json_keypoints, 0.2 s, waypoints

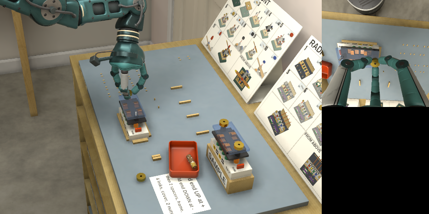R 546 -90 939, 0 0 -100, 78 62 0, 18, tips 0 -18 152, 15 9 151, -15 9 151. Base. Camera -174 -954 1737, 56 57 -61, 72 -69 2
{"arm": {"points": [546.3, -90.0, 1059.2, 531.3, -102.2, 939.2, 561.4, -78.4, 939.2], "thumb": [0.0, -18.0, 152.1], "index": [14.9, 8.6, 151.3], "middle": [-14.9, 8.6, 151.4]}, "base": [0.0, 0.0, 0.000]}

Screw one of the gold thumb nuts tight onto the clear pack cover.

{"arm": {"points": [546.2, -90.7, 1059.8, 536.7, -98.6, 939.8, 555.9, -83.2, 939.8], "thumb": [0.0, -17.0, 151.1], "index": [14.0, 8.1, 150.3], "middle": [-14.0, 7.7, 150.5]}}
